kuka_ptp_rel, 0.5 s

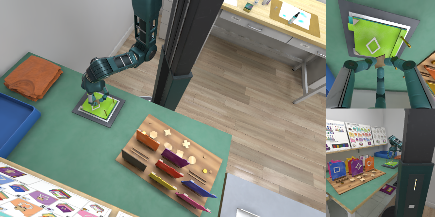R joints -36 -11 125 -33 -101 -96, 319 126 107, 8 23 -97, -59 80 13, 20, tips 0 -20 152, 16 9 151, -14 8 150. Torso joints 834. Base. Camera 215 558 863, -25 -39 -89, -95 26 15

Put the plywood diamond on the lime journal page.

PTP_REL {A1 -2.09, A2 1.50, A3 -11.34, A4 -5.12, A5 10.89, A6 -10.85}
GRIP(5.0)
